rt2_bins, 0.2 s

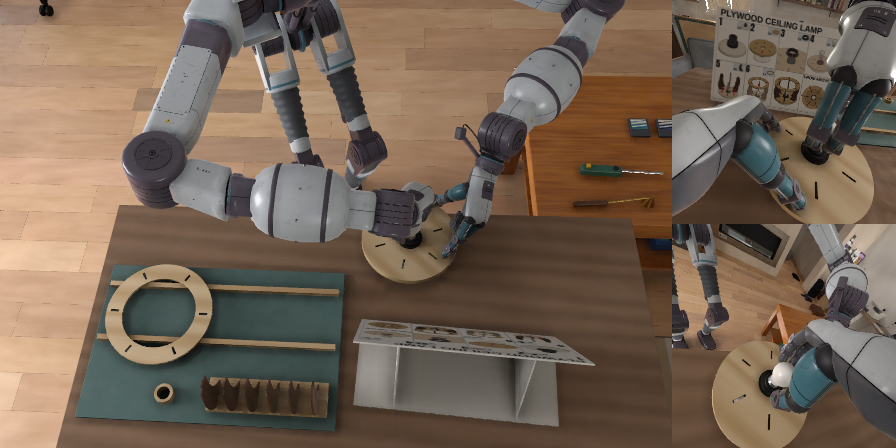R 640 -45 123, 2 1 -100, -52 85 0, 53, tips 21 21 153, 34 95 155, 9 95 154. L 653 30 71, -13 -63 -77, -98 21 -1, 80, tips 22 13 152, 22 -120 155, 8 -54 93. Base. Camera 1276 -447 1394, -48 17 -86, 40 91 -4

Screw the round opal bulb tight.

0 129 128 128 128 129 202 142 128 128 128 128 128 128 128 128 128 128 128 128 128 128 128 89 128 128 128 128 128 128 128 128 128 128 128 128
